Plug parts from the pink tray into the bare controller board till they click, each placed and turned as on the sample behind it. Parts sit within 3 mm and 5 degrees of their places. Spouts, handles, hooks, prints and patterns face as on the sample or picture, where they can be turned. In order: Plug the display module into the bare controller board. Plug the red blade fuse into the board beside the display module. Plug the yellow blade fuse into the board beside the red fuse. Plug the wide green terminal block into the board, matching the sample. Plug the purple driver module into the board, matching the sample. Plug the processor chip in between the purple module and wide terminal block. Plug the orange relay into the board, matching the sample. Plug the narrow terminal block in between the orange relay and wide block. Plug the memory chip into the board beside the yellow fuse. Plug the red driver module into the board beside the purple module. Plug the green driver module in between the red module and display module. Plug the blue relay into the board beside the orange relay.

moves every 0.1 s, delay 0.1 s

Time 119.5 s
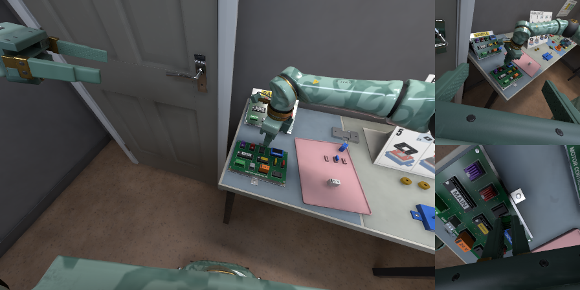C552 R543616341500600500548500588012e594545293 L448539323588536530537484409110e363551254

R495506498500488500500
R498507499500494500500
R500505500
hold
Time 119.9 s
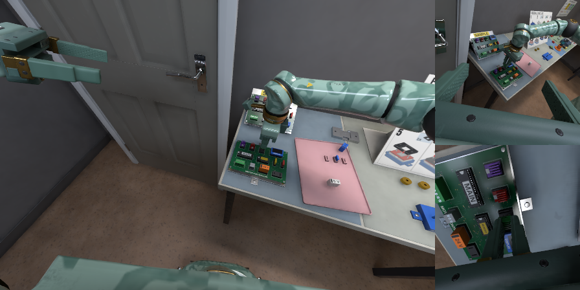C552 R541618341500600500533500595012e593545294 L448539323588536530537484409110e363551254

hold
R500500499
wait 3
R500501500
R499503500
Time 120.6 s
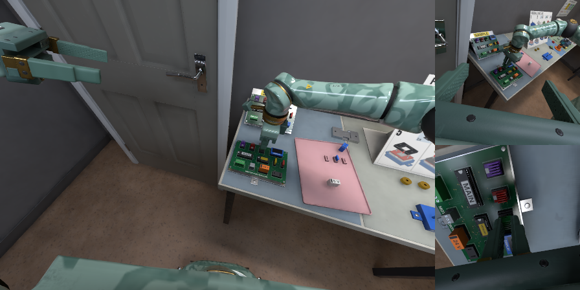C552 R541619341500600500532500595012e593546294 L448539323588536530537484409110e363551254

R499503500
hold
R500501500
R500502500
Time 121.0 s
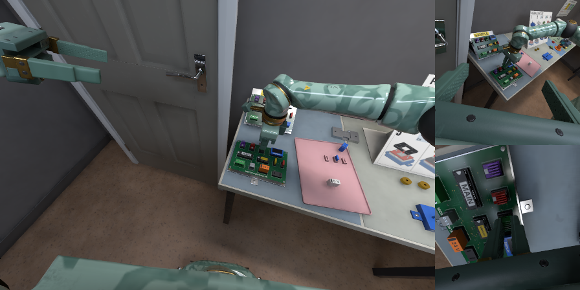C552 R541620341500600500532500595012e592546294 L448539323588536530537484409110e363551254

R500505499
R500508499
R499510499
R499512500
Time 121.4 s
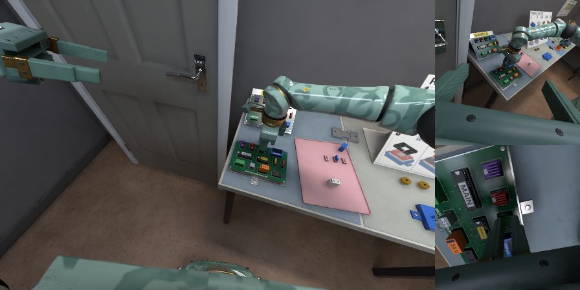C552 R541621341500600500532499595012e592547294 L448539323588536530537484409110e363551254

R499512500
R500512500
hold
R500511500
R500507500
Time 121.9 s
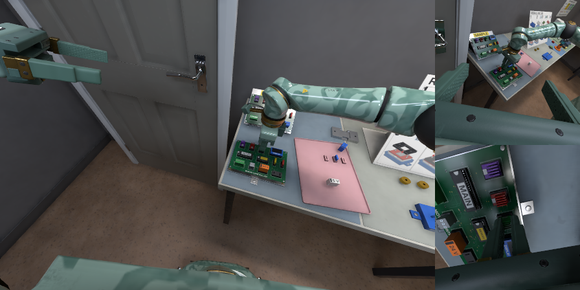C552 R541622342501600500532500595012e592548295 L448539323588536530537484409110e363551254

R500503500
R500500500
R499498500
hold
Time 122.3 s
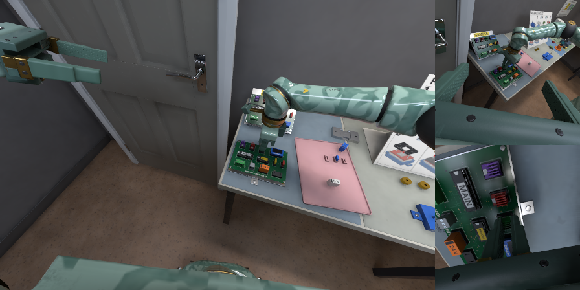C552 R541622341500600500532500595012e592547294 L448539323588536530537484409110e363551254

hold
R499498500500500501510
R499498500500500501508
hold
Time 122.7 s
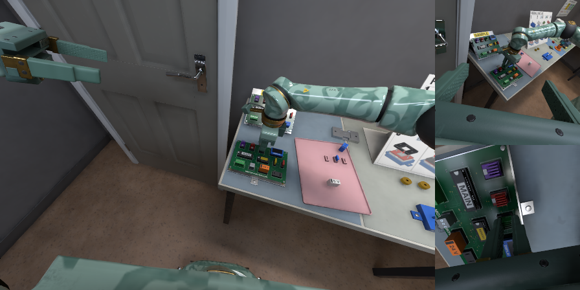C552 R541622341500600500532500595022e592547294 L448539323588536530537484409110e363551254

hold
R501498499
R501495499
R501492500
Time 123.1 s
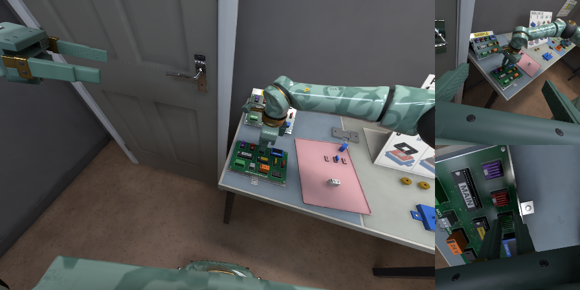C552 R541621341500600500532500595020e592547294 L448539323588536530537484409110e363551254

R502490500500499500500
R507491500500497500500
R516494500500494500500
R528497500500490500506
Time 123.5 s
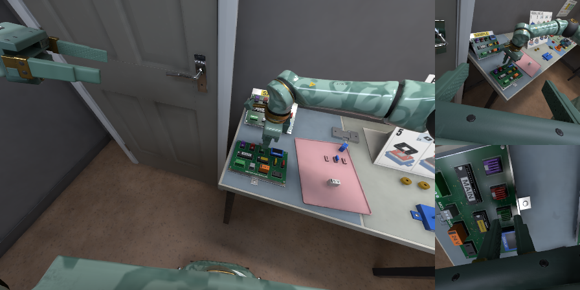C552 R543617341500600500529500596020e594545293 L448539323588536530537484409110e363551254

R539499501500485500500
R550500501500480500500
R559500501500477500500
R564500502499475500500
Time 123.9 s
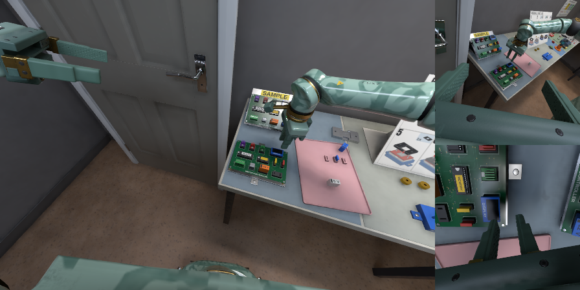C552 R561617341500600500505500600026e603543288 L448539323588536530537484409110e363551254

R567500502499474500500
R567500502500474500500
R566499502500474500500
R563500502500475499500
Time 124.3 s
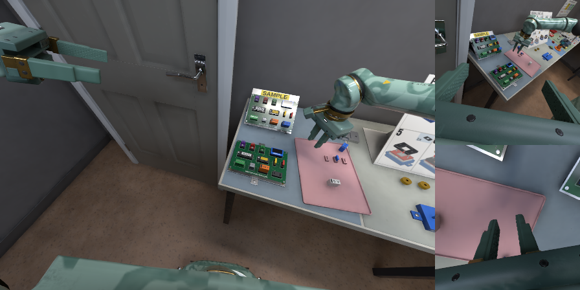C552 R590617342499600500468500595026e614541279 L448539323588536530537484409110e363551254

R558501502500477499500
R549503502500480500500
R538507501500484500500
R526509500500489499500
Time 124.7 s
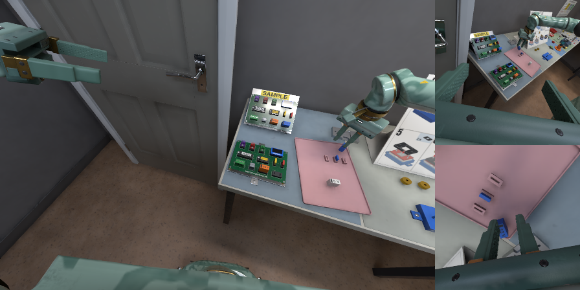C552 R613618342499600500440499580026e619541274 L448539323588536530537484409110e363551254

R514508500500494499500
R505505500
hold
R500500500
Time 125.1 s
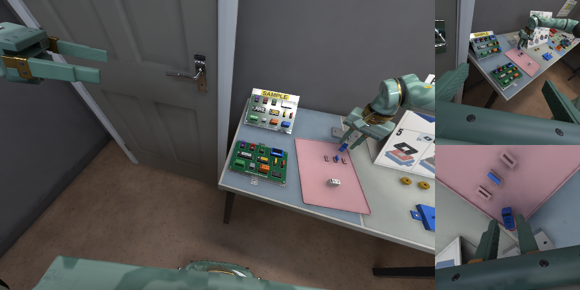C552 R619621342500600500434500575026e619543274 L448539323588536530537484409110e363551254

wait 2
R500504501
R500509501
R500512500
R500512499
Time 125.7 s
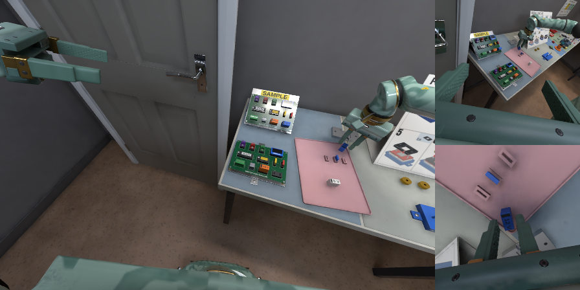C552 R619623343500600500434500575026e618544275 L448539323588536530537484409110e363551254

R500508500
R500504500
hold
R500500499500500500474
